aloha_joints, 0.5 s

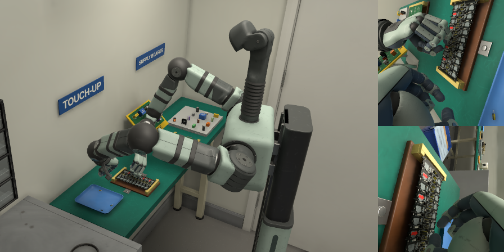R joints 119 5 1 103 -47 -12 -124, 471 -48 36, 44 30 -84, -52 85 3, 4, tips 14 28 91, 15 51 92, 5 37 62, -8 34 55. L joints 115 15 34 83 -3 -34 -121, 555 29 77, 38 -12 -92, 44 89 6, 5, tips 15 -27 91, 15 -52 91, 5 -36 62, -8 -34 55. Torso joints 689. Base. Camera 89 1257 1049, 11 -86 -49, -98 -18 8
[2.006, 0.262, 0.594, 1.444, -0.056, -0.589, -2.118, 0.06, 0.015, -0.027, 0.091, 0.015, -0.052, 0.091, 0.005, -0.036, 0.062, -0.008, -0.034, 0.055, 2.076, 0.084, 0.013, 1.790, -0.828, -0.204, -2.160, 0.05, 0.014, 0.028, 0.091, 0.015, 0.051, 0.092, 0.005, 0.037, 0.062, -0.008, 0.034, 0.055, 0.689, 0.000, 0.000, 0.000]

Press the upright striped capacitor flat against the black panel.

[2.006, 0.262, 0.594, 1.444, -0.056, -0.589, -2.118, 0.06, 0.015, -0.027, 0.091, 0.016, -0.051, 0.091, 0.005, -0.037, 0.062, -0.008, -0.034, 0.055, 2.126, 0.065, 0.067, 1.832, -0.680, -0.125, -1.791, 0.04, 0.014, 0.028, 0.091, 0.015, 0.051, 0.092, 0.005, 0.037, 0.062, -0.008, 0.034, 0.055, 0.689, 0.000, 0.000, 0.000]
